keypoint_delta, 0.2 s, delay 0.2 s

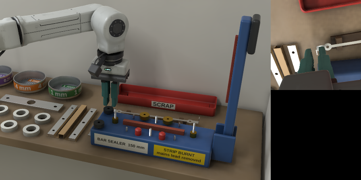R -55 567 982, 0 100 0, 98 0 -21, 13. Camera 618, 1 48 88, 100 -3 0

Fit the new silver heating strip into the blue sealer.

R500517499
